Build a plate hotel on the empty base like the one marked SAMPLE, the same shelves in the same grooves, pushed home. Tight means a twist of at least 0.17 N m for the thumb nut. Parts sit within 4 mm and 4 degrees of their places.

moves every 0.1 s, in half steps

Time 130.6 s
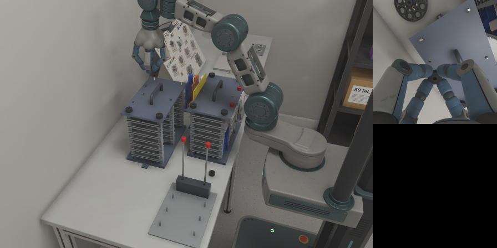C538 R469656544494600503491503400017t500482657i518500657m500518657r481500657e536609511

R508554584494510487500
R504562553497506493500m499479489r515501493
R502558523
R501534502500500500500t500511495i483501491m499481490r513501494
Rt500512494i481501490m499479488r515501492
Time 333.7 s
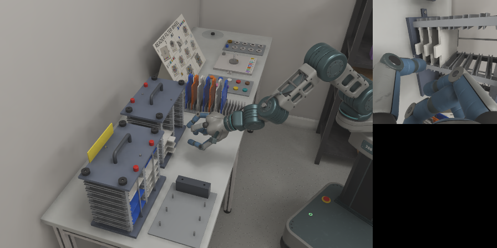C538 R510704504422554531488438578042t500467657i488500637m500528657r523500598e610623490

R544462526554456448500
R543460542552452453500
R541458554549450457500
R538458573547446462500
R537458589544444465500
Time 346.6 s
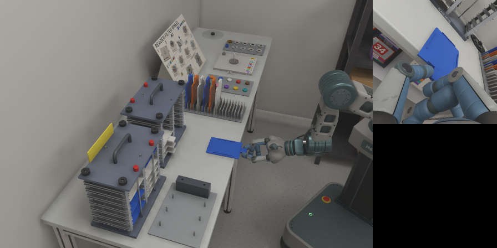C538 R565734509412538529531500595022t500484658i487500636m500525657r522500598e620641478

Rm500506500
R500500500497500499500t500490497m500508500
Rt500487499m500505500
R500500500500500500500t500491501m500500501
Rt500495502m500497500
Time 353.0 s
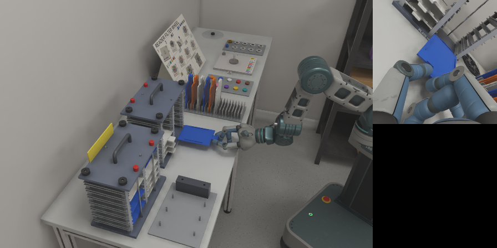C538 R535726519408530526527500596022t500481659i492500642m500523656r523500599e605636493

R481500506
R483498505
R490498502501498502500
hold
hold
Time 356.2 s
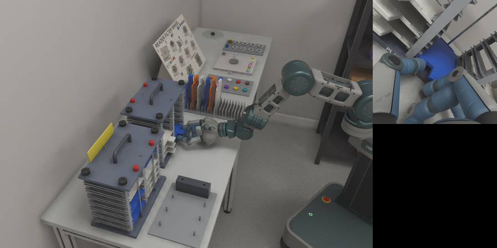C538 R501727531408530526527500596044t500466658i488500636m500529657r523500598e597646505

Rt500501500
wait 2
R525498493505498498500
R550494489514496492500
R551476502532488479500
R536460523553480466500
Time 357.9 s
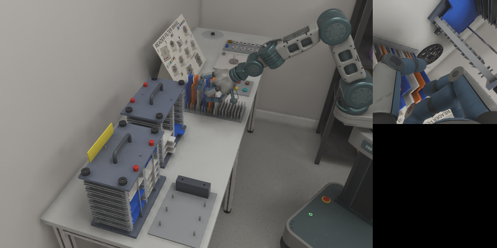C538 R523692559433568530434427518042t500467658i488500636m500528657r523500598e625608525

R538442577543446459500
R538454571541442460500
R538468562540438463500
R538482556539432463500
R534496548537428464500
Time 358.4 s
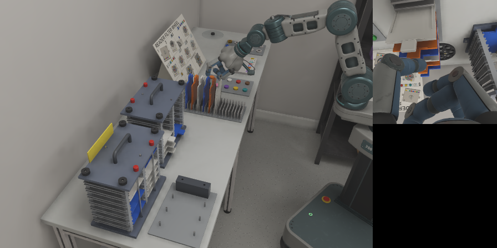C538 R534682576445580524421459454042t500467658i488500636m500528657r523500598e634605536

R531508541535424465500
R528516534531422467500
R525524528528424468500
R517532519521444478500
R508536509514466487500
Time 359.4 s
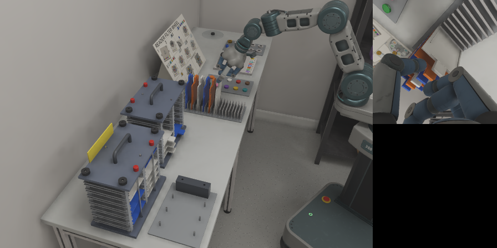C538 R542691584458590514469500405042t500467658i488500636m500528657r523500598e632609547

R500510500501502497500
R500520500
R500524500500502500500
R500522500
R500512500
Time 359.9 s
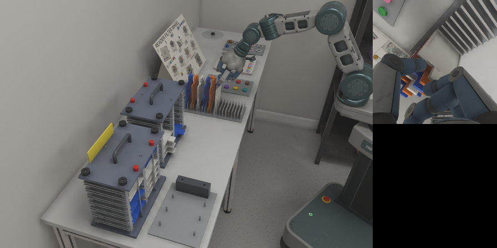C538 R542696584459590514467500405042t500467658i488500636m500528657r523500598e630610547

hold
R500500500
hold
Rt500511500m500493501
Rt500512501m500486495
Rt500515499m500484493
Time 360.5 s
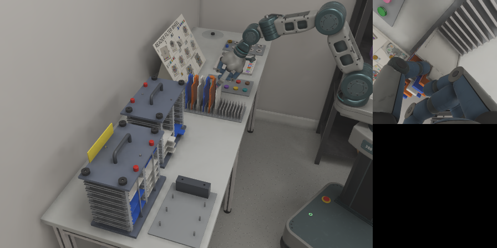C538 R542696584459590514467500405025t500477659i488500636m500521656r523500598e630610547

Rt500517496m500485493
Rt500520493m500485492
hold
Rm500482491
Rt500514493m500480490
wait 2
Ri505500506
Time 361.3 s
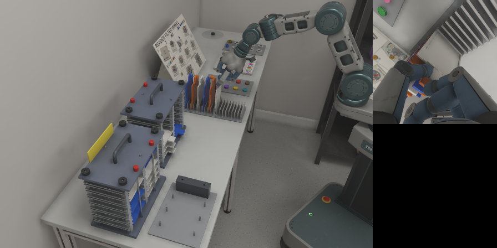C538 R542696584459590514467500405022t500482659i488500636m500523657r523500598e630610547

hold
Rt500514494i505500506
Ri503500505
Ri504500506
Ri505500506
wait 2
Ri505500505
Ri508500507
Ri510500509
Ri512500509
R498498496i514500510
R494478481
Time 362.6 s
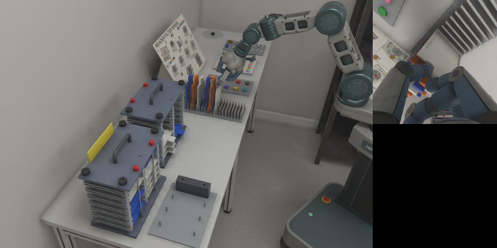C538 R542695584459590515467500405022t500482659i492500642m500523657r523500599e630610547

R488456464500502500500
R486448454497508503500
R488454453492518506500
R492470453486528508500
R497486453482534510500
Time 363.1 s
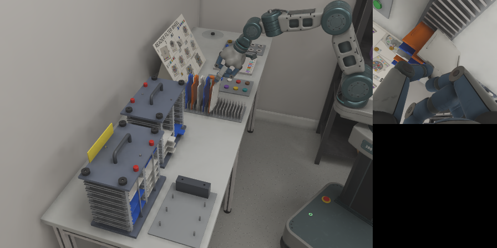C538 R539685574457589515459495409022t500482659i492500642m500524657r523500599e632607539

R500498450479540511500
R503506446477546512500
R503512433472554515500
R505516421466562517500
R507520416462566519500
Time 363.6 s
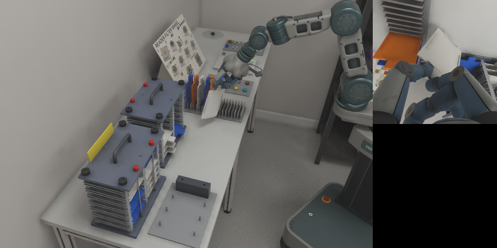C538 R539687557452586515424467444022t500482659i492500642m500524657r523500599e635603530

R507520416461568521500e515492459
R505518417460566524500
R506516419462564528500
R506514419461562530500
R506510419462558534500
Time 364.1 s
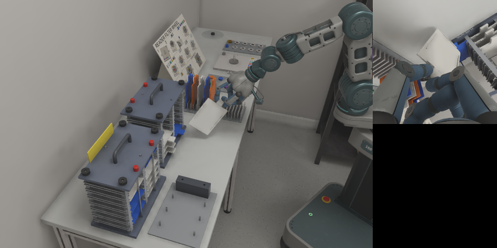C538 R540691537442580517419441503022t500482659i492500642m500524657r523500599e639601517

R504508424461556537500
R502510425462552538500
R498514426460548537500
R497516429460544537500
R495520434459540536500
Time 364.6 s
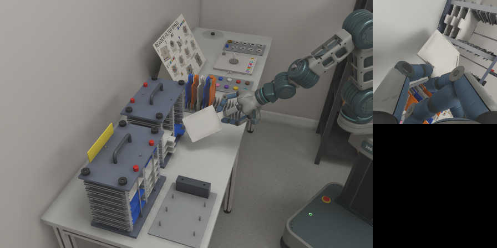C538 R539694515426563523462432562022t500482659i492500642m500524657r523500599e637602500

R493522435459538536500
R490526437456536535500
R490528437456532535500
R487528440456530535500
R484528444454530535500
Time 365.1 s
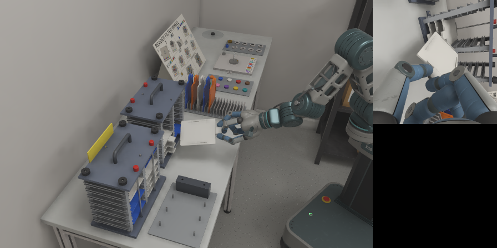C538 R536700498416547527505458590022t500482659i493500643m500524657r523500599e626610480

R479528448450528535500
R476526456450524535500
R468518477462518528500
R463510496475512518500
R474502505
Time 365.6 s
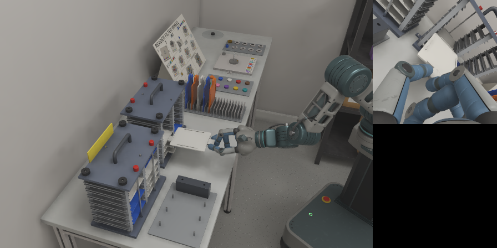C538 R528706490410534528529498596022t500482659i493500643m500524657r523500599e618623468

R491500504497502503500
hold
hold
R499500503499500503500
R500500504498500505500
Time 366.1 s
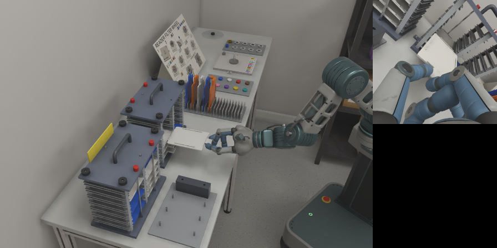C538 R527706490410532528530500595022t500482659i493500643m500524657r523500599e617624468

R499500503496498506500
R499500503498498505500
R500500504
hold
hold
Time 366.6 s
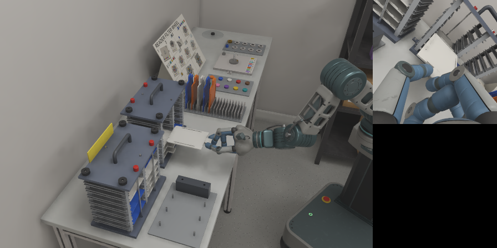C538 R526706491408530527529502596022t500482659i493500643m500524657r523500599e616625468

hold
hold
R492500501501498502500
R485498505
R482500508
R483500505
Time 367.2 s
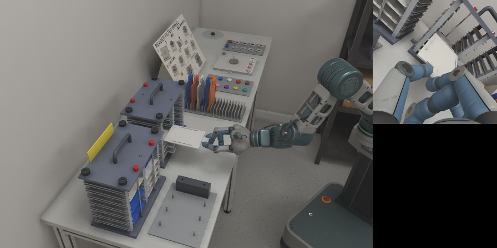C538 R523706492408529527528502596022t500482659i493500643m500524657r523500599e615626470

R490500502
hold
hold
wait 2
R477500508
R454500514
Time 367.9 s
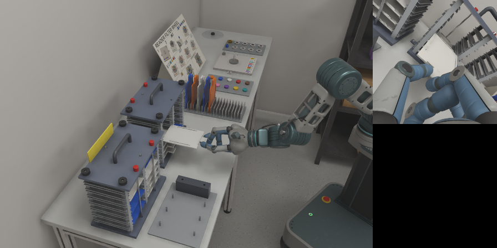C538 R522706492408529526528502596022t500482659i493500643m500524657r523500599e614626471

R431500522
R419500525
R416500528
R418500527
R435498520
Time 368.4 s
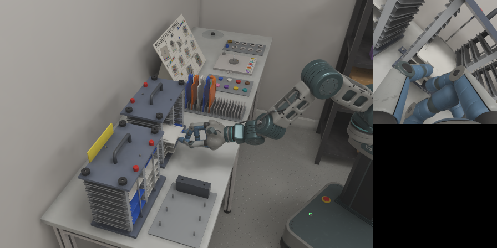C538 R500706500408529527529502596022t500482659i493500643m500524657r523500599e605633480

R452498515
R467498510
R475500509
R486500504
hold
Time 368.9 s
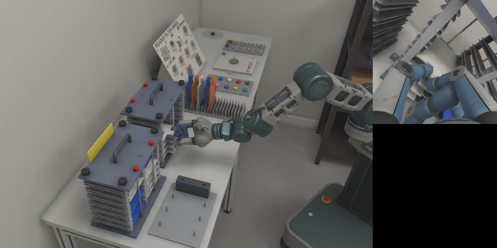C538 R492706502408529527528502596022t500482659i493500642m500524657r523500599e602637484

R498500501i503500504
Ri503500505
Rt500497498i494500492m500503499
Rt500490498i492500491m500508500
Rm500507499
Rt500491497m500507500
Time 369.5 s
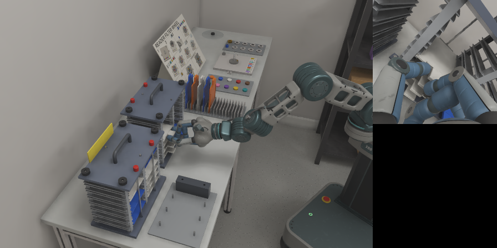C538 R492706503408529526528502596032t500477658i489500637m500528657r523500598e602637484

Rt500488500m500501501
R500500500t500493501m500498501
Rt500497502
hold
Rt500502500
hold
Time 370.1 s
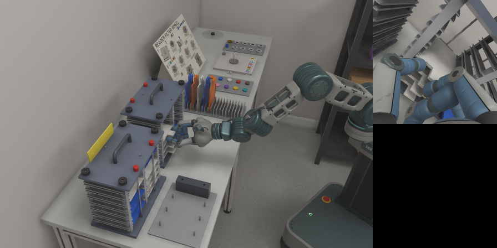C538 R492706503408529526528502596043t500467658i488500636m500529657r523500598e602637484

hold
R525500493505498498500
R548496490512496493500
R550486504532488484500
R537480530551482473500
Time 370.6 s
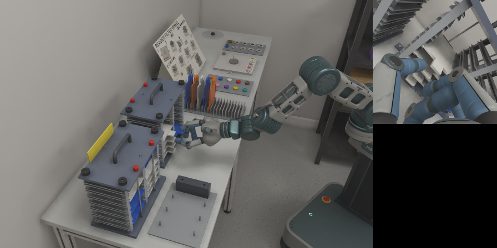C538 R500704502409533526522484596042t500467658i488500636m500529657r523500598e605631483

R527476551562478466500
R522470556564474466500
R520468561562472466500
R518468566561472465500
R521468572560470463500
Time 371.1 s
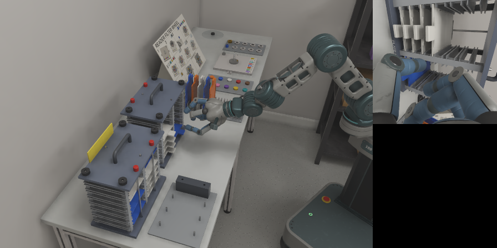C538 R506697518416547527486432572042t500467658i488500636m500529657r523500598e612618496

R522468575557470462500
R528468584555470461500
R530468589553468457500
R537468595551466456500e533474566
R541470602547466453500
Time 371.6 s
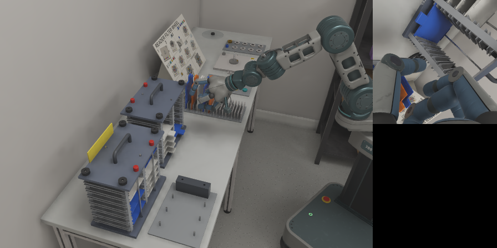C538 R516689542429563531442422524042t500467658i488500636m500529657r523500598e621610511

R541474604543462455500
R537478595538456457500
R534480588536448458500
R533482586535444461500
R531486580534438463500
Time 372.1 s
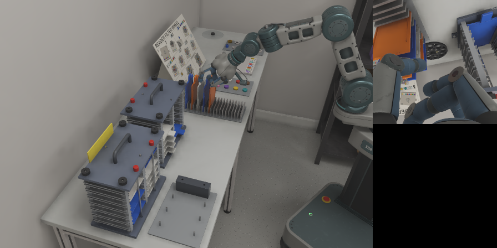C538 R526684566443578527419452468042t500467658i488500636m500529657r523500598e627607528

R530488574532434464500
R527492571531430467500
R525496568530428469500
R523506562530428469500
R520516555527432473500
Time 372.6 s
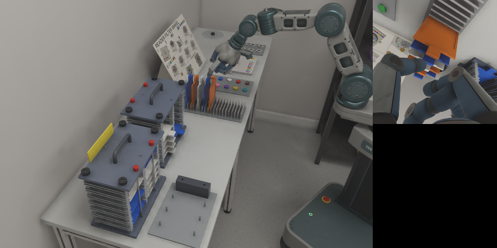C538 R534684583455588517450490414042t500467658i488500636m500529657r523500598e628610543

R513532534520448480500
R507542516512470488500
R502530504506486493500
hold
hold
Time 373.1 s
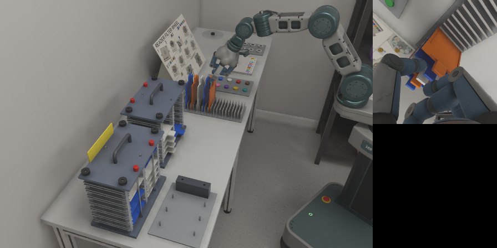C538 R535691587459590514468501405042t500467658i488500636m500529657r523500598e625614548

hold
R499510503499502503500
R498518505
R500522504499502503500
R500520500
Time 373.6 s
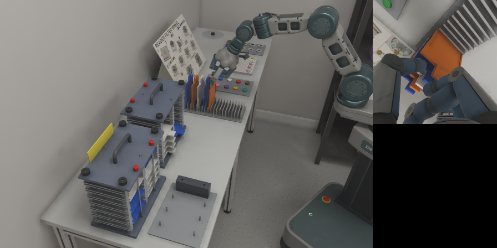C538 R535694587458590514467500406042t500467658i488500636m500529657r523500598e625614548

hold
R500504500
hold
hold
Rt500511500m500493501
Rt500512501m500488497
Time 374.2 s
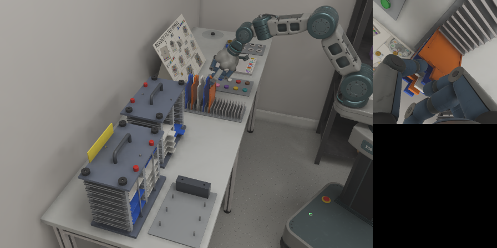C538 R535695587458590514467500406034t500473658i488500636m500526658r523500598e625614548

Rt500515499m500485494
Rt500518496m500484493
Rt500520493m500485492
Rt500519492
Rm500482491
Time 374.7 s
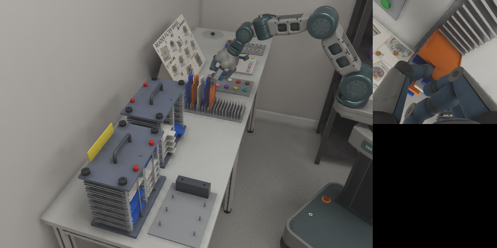C538 R535695587458590514467500406022t500483659i488500636m500524657r523500598e625614548

Rt500514493m500480490
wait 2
Ri505500506
hold
Ri505500506
Ri503500504
Ri502500503
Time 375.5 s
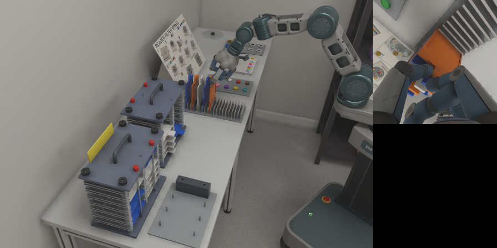C538 R535695587458590514467500406022t500483659i493500643m500524657r523500599e625614548

Ri503500505
hold
Ri502500503
Ri504500504
Ri507500505
Ri509500506
Ri511500508
R498496496i513500509
R494476481
R488454462500502500500
R487444451497510503500
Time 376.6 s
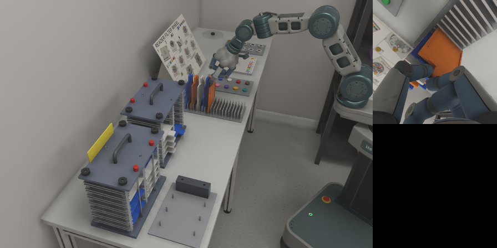C538 R534690583458590514467499406022t500483659i493500644m500524657r523500599e625613546

R491448449492520508500
R498462451485530511500
R505474447480536513500
R511484441475546518500
R519490428469554518500
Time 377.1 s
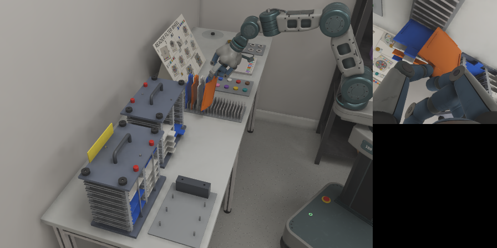C538 R533681569452586515442481421022t500483659i494500644m500524657r523500599e631607536

R523492418462562519500
R524496411459568520500
R521500408457570521500e537480451
R517500405456568519500
R513502405457568517500
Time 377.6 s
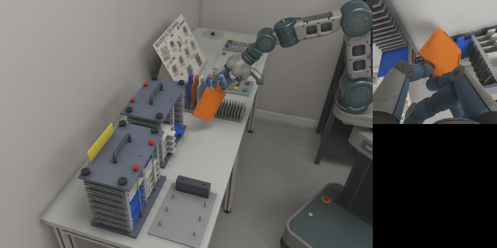C538 R538680546444582516417448480022t500483659i494500643m500524657r523500599e641601522

R509504402458568514500
R503504403457568517500
R501504408459566520500
R498504411460564528500
R497506414459560536500i501500502
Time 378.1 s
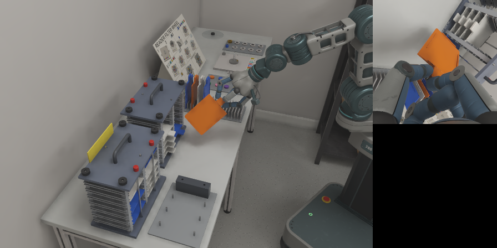C538 R538681521440577520438439549022t500483659i494500643m500524657r523500599e643600506

R495508419456554539500i502500503
R494508426456550543500i503500504
R494510431457546545500i504500505
R493510433457542547500i506500506
R489508439456538548500i507500507
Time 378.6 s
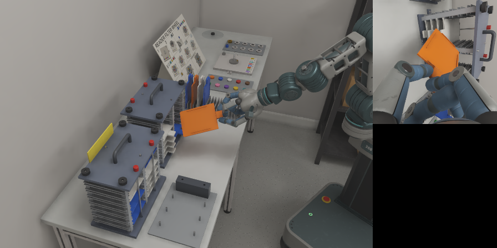C538 R536683501422558524493453588022t500483659i493500643m500524657r523500599e641601491

R487508445456534548500
R485508450455530546500
R480508459458526543500
R469506479466518532500
R463502496477512521500
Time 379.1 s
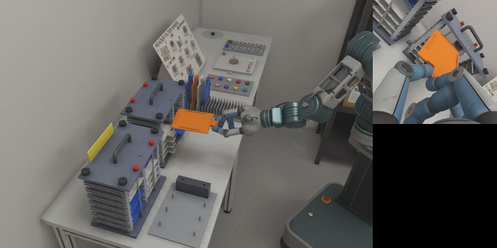C538 R531684490411536528526491596022t500483659i493500644m500524657r523500599e632608475

R476500506487506510500
R492500501
hold
hold
R499502503499502498500
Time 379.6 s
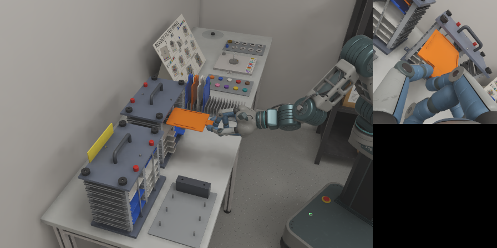C538 R527684490410533528530500595022t500483659i493500644m500524657r523500599e629610474

R500502504497504497500
R499500503497504499500
hold
R500500500
hold
hold
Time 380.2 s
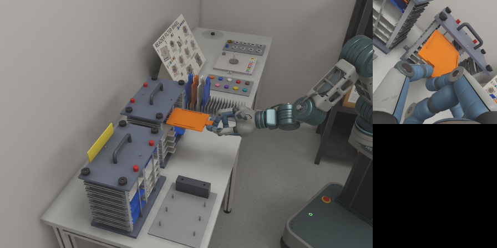C538 R527685491411534530532502595022t500483659i493500644m500524657r523500599e629610474

hold
hold
R503502501499500498500
hold
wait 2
R492498501
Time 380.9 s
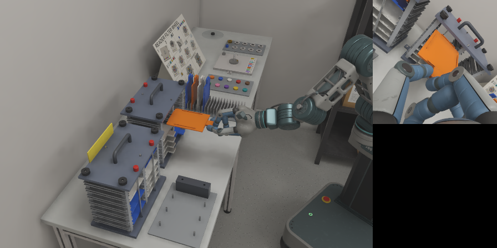C538 R527685491411535530532502595022t500483659i493500644m500524657r523500599e629610474

R483496505501500502500
R481498506
R482500504
R489500500
R496498502501498502500
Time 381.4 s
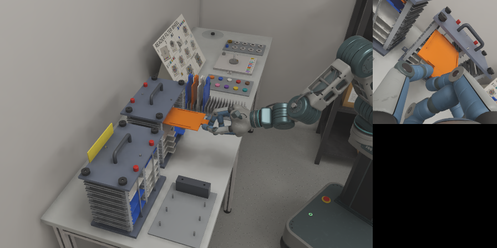C538 R523685492411535530532502595022t500483659i493500644m500524657r523500599e627611475

hold
hold
hold
hold
hold
R478500505
